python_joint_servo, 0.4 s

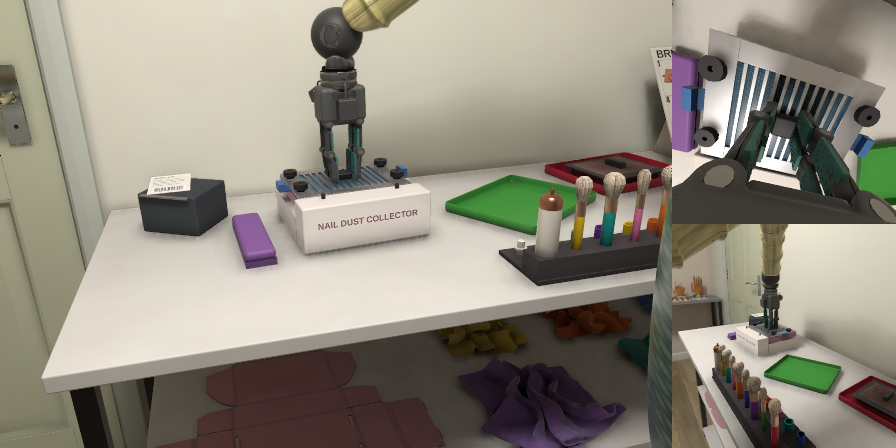R joints 125 8 38 86 -43 -56 59, 815 5 101, 0 0 -100, -23 -97 0, 28. Torso joints 532. Base. Camera -53 512 387, 81 -46 -37, -50 -86 -4
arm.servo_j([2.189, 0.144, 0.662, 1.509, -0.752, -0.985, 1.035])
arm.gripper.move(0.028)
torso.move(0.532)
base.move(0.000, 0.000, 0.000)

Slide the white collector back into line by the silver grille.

arm.servo_j([2.188, 0.145, 0.663, 1.508, -0.754, -0.987, 1.026])
arm.gripper.move(0.044)
